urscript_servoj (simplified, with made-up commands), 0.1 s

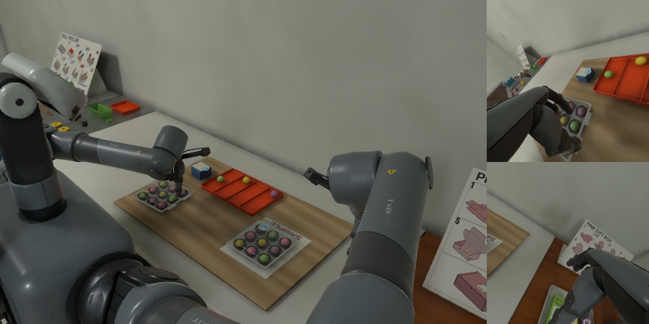R joints 55 118 -42 117 -81 62 -146, 481 -326 242, -1 0 -100, 99 -13 -1, 96, tips 17 -13 122, 29 106 123, 6 107 125, -18 107 121. L joints 38 77 -45 135 48 -111 122, 485 303 85, -1 0 -100, -44 -90 0, 28, tips 17 -15 124, 26 -76 124, 6 -44 75, -13 -40 67. Torso joints 535. Camera -87 -590 750, 60 63 -49, 72 -69 -1
right: servoj([0.9573, 2.0524, -0.7343, 2.0411, -1.4216, 1.0734, -2.5536])
right: rq_move(0)
right: set_thumb([0.017, -0.013, 0.122])
right: set_index([0.029, 0.106, 0.123])
right: set_middle([0.006, 0.107, 0.125])
right: set_ring([-0.018, 0.107, 0.121])
left: servoj([0.6567, 1.3448, -0.7845, 2.3504, 0.8449, -1.9292, 2.1250])
left: rq_move(181)
left: set_thumb([0.017, -0.015, 0.124])
left: set_index([0.026, -0.076, 0.124])
left: set_middle([0.006, -0.044, 0.075])
left: set_ring([-0.013, -0.040, 0.067])
set_torso([0.535])

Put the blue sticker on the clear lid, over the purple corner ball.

right: servoj([0.9564, 2.0551, -0.7365, 2.0432, -1.4209, 1.0691, -2.5536])
left: servoj([0.6720, 1.3514, -0.7947, 2.3373, 0.8513, -1.9172, 2.1192])
left: set_thumb([0.017, -0.016, 0.124])
left: set_index([0.026, -0.077, 0.125])
set_torso([0.536])
